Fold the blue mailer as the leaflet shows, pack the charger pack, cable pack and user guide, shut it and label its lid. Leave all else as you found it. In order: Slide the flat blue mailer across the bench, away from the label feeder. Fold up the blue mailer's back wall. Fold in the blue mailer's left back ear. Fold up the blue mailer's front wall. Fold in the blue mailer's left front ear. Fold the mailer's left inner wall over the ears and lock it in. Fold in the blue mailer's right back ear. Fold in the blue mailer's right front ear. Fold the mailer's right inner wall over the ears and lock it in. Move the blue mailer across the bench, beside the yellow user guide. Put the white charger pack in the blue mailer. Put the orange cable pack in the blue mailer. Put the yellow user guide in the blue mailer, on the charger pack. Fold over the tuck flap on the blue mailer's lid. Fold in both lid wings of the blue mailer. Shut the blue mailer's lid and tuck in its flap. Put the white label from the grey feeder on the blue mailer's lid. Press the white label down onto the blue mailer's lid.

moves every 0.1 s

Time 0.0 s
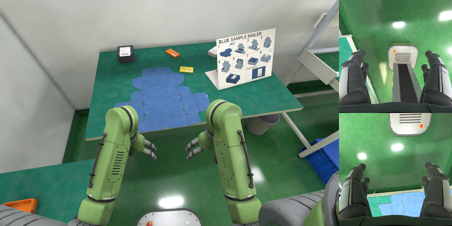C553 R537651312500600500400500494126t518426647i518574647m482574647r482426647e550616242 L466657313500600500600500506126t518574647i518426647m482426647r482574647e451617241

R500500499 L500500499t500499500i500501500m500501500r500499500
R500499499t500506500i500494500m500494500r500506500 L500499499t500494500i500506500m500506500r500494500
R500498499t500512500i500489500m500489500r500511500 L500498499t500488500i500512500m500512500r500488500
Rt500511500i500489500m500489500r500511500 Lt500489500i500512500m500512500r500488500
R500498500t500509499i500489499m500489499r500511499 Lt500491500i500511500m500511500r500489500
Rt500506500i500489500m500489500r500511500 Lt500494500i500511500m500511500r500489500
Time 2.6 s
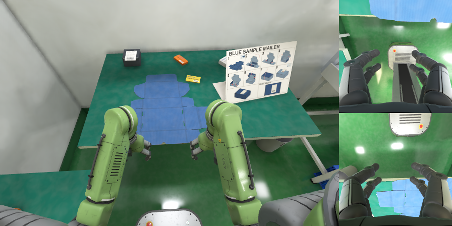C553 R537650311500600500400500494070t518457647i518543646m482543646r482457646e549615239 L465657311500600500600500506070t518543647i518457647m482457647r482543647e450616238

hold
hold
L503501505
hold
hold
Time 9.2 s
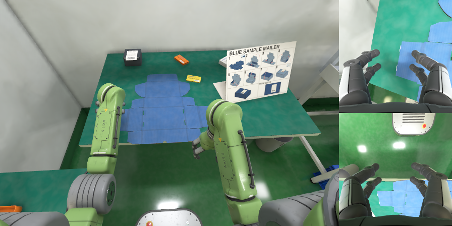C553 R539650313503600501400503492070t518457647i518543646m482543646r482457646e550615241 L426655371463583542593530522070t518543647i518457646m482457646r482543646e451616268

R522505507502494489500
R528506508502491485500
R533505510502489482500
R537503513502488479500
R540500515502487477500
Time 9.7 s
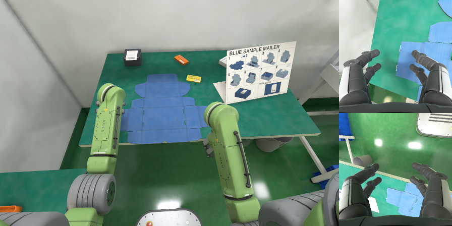C553 R553653318526596506406527478070t518457647i518543646m482543646r482457646e550617242 L426655371463583542593530522070t518543647i518457646m482457646r482543646e451616268

R543495517501484474500
R544490519500482470500e500512502 Le500499500
R544484521498481467500
R542477524496480464500
R538469527494479461500
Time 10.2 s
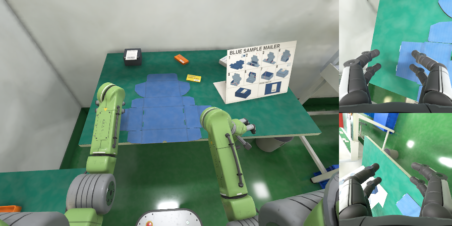C553 R576647328565573519440565454070t518457647i518543646m482543646r482457646e550621243 L426654371463583542593530522070t518543647i518457646m482457646r482543646e450615268

R531464529491478459500
R522458532489478456500
R511454535486478453500
R497452538484478451500
R482453540481479449500
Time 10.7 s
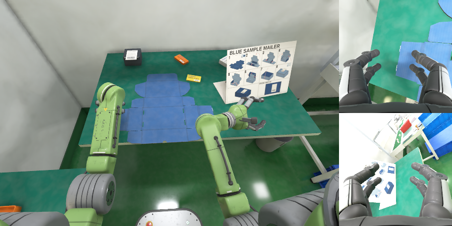C553 R588623348589512544525566429070t518457647i518543646m482543646r482457646e549624246 L426654371463583542593530522070t518543647i518457646m482457646r482543646e450615268

R468456542480479446500
R459464543479481446500
R455474542478483447500
R455484539478485450500
R455496537478486451500
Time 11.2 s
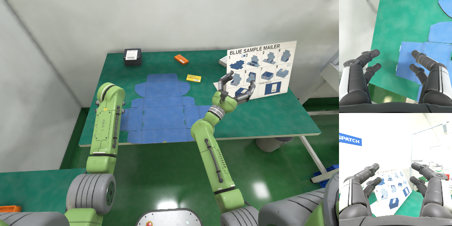C553 R570606368562466571574496433070t518457647i518543646m482543646r482457646e549626249 L426654370463583542593530522070t518543647i518457646m482457646r482543646e451615268

R454509535477487451500
R454522533476487451500
R455534530476487451500
R458547525475487451500
R462555521475487452500
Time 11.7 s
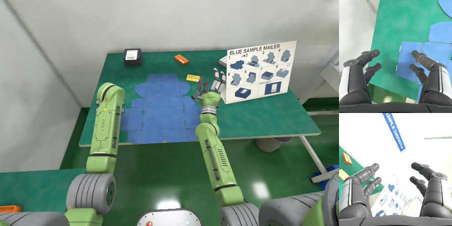C553 R546615386513468594546418466070t518457647i518543646m482543646r482457646e549628251 L426654370463583542593530522070t518543647i518457646m482457646r482543646e451615268

R464550516478486455500
R464538514481484458500
R467528511482484460500e499521516 Le500498501
R463522508483480459500
R474525504483482460500
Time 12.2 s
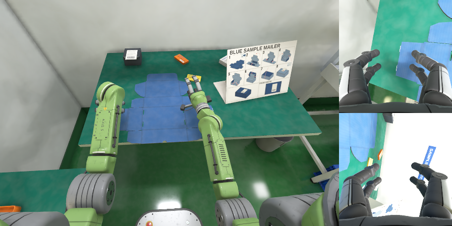C553 R525638394475510596471404502070t518457647i518543646m482543646r482457646e548637257 L426654370463583542593530522070t518543647i518457646m482457646r482543646e450615268

R490529500484487464500
R500524498484489465500
R508525495484491466500
R515520493484492467500
R521517491484493469500
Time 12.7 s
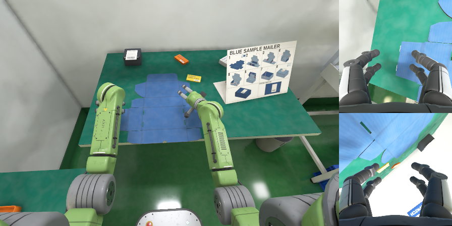C553 R525652393475547585423437513070t518457647i518543646m482543646r482457646e548633265 L426654370463583542593530522070t518543647i518457646m482457646r482543646e451615268

R525513489485494471500
R528510488485495473500
R529506488486497475500
R529502487486498477500
R529499487487498479500
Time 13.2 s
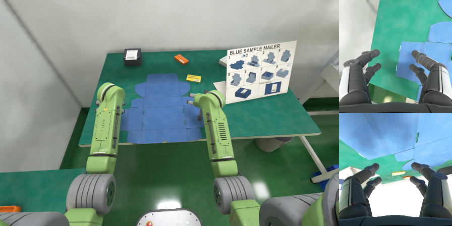C553 R540658387501575566402488514070t518457647i518543646m482543646r482457646e547628271 L426654370463583542593530522070t518543647i518457646m482457646r482543646e451615268

R528496487488499481500
R526495487489500483500
R523494487490500485500
R520493489492500487500
R517493491493500489500
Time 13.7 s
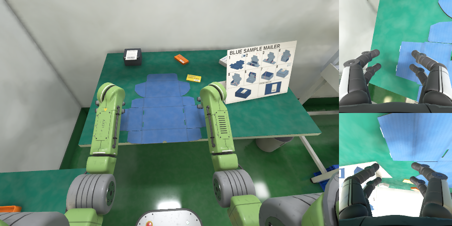C553 R553656381521582553402517512070t518457647i518543646m482543646r482457646e547625274 L426654370463583542593530522070t518543647i518457646m482457646r482543646e451615268

R513494492494500492500
R510495494496501494500
R507497495497501496500
hold
R501499498499500499500
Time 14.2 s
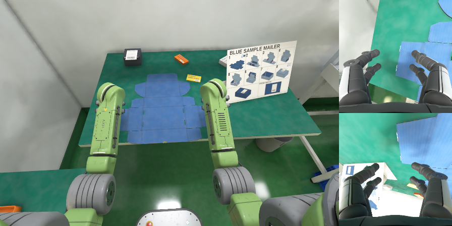C553 R559654378531583546405530511070t518457647i518543646m482543646r482457646e547624275 L426654370463583542593530522070t518543647i518457646m482457646r482543646e451615268

hold
R500499499
hold
hold
R499508516505500500500e499498505 L498508516505500500500e499499508
R497517533510500500500 L496517532509500500500
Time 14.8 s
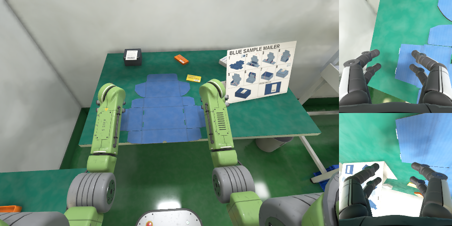C553 R559655380532582547405530511070t518457647i518543646m482543646r482457646e546624276 L426655373463582544593530522070t518543647i518457646m482457646r482543646e450616269

R496523542513500500500 L495523541512500501500
R496523542513499501500 L496523541513500501500
R496522538513499501500 L497523537512500501500
R497521531511499501500 L497522530511501501500
R498520515507500500500 L498520515
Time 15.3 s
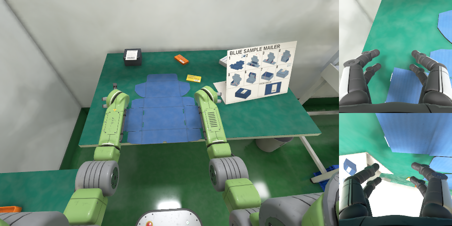C553 R557667400531572563405526517070t518457647i518543646m482543646r482457646e546626283 L424668392462572558592526528070t518543647i518457646m482457646r482543646e450619278

R499518501504500500500 L500518501504500500500
R500511490 L501510491502500500500
R501504485500499500500 L501504485500500500500
R501501479494500500500 L501502478494501500500
R501501476489500499500 L501502475488501500500
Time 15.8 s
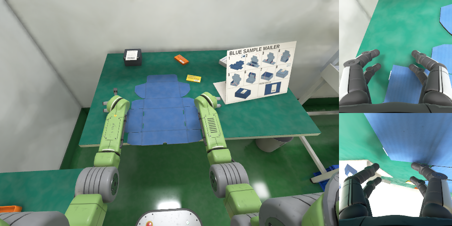C553 R557672396530573562405526516069t518457647i518542646m482543646r482457646e546628281 L424672388463573558593526527070t518543647i518457646m482457646r482542646e450622275

R501502474485500499500 L501502474485500499500
R502502474484500499500i500501501 L501502473484500499500r500502501
R502502473484500499500 L501502473484500500500
R502502472484500498500i500502501 L502502472484500500500
R502502472484499498500 L502503472484500500500
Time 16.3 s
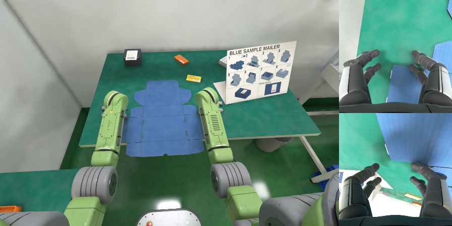C553 R558672382532585542405531509069t518457647i518542647m482543646r482457646e546625280 L425672374464585537593531520070t518543647i518457646m482457646r482542647e450618274

R502502474485499499500 L501503473485500500500r500503500
R502502479490500499500 L501503478489500500500
R501502485i500503500 L500502484
L500502491
Lr500504500
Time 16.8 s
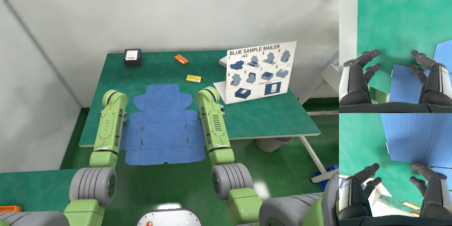C553 R558673375532589532406532506069t518457647i518542647m482543646r482457646e546624278 L425672367464589527593532517070t518543647i518457646m482457646r482542646e450616272

hold
hold
R496484504498503503500 L506483499499504501500r500504501
R492468509497507506500i500504500 L513467497499508502500
R485468512497513511500i500501500 L527470487499515504500r500501500
R480486509495517515500i500499500 L539490474497522505500r500498500
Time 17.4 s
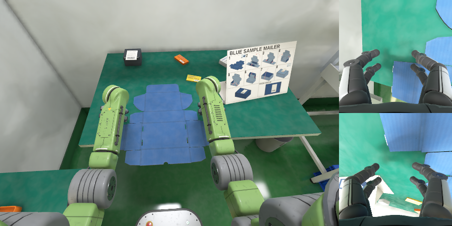C553 R555664377528592526404525514072t518457647i518545647m482543646r482457646e546618285 L431664365465589530594535506070t518543647i518457646m482457646r482546647e452614269

R478496508495520517500 L546501466497526506500
R478500508495520518500 L546502466497526506500r500498500e505510461
R477501508495520518500i500499500 L546503466497526506500e502512464
R477501507495520518500 L546504467497526505500e500510467
R477501507495521518500 L546504466497526505500e497506469
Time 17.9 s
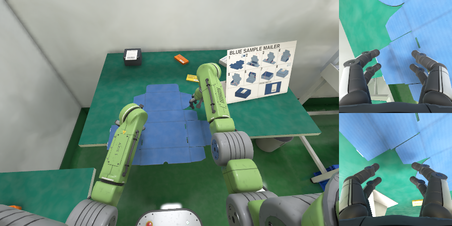C553 R544664381507599512410501543071t518457647i518544647m482543646r482457646e545607298 L452664351471587540584543467070t518543647i518457646m482457646r482544647e453619249

R478501507495521518500 L546503466497526506500
R478502507495520519500 L547504465497526506500
R478502507496520519500 L547504466497526505500
R478502506496520518500 L546504467496526505500
R477502506495520518500 L546503467496527505500
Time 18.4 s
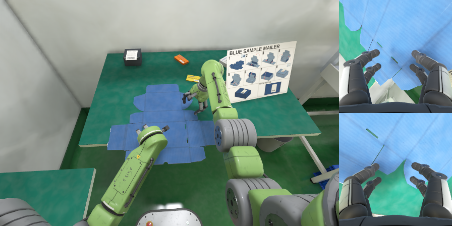C553 R530666385476597505438480576070t518457647i518543647m482543646r482457646e548602305 L478666333483587547552548430070t518543647i518457646m482457646r482543647e450620237

R477502506495520518500 L546503467497527506500
R477502506495520518500 L546503466497526506500
R478502506496520518500 L546503466497526505500
R480502505496519517500 L543503469497525504500
R487501503497513511500 L528502479498516503500
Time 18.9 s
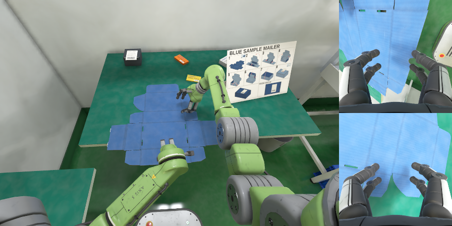C553 R519667389452587509472474592070t518457647i518543647m482543646r482457646e549602306 L499668318494588548515548414070t518543647i518457646m482457646r482543647e447619235

L512501491
L502500498499502500500
hold
hold
R501508499501499500500 L502515500500499499500
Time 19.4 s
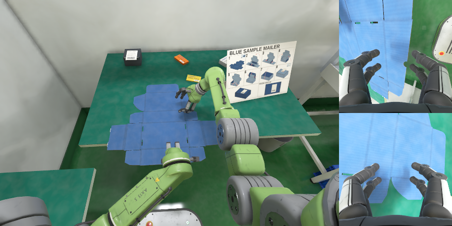C553 R516667390447584512481475595070t518457647i518543647m482543646r482457646e550603306 L504668314497588547505547412070t518543647i518457646m482457646r482543647e447619236

R502515499 L504528503
R502516499 L502527514
R500510500501500500500 L500510526
R500508499e500502500 L499482524498500499500e515505514
R500510498 L500457516496500499500
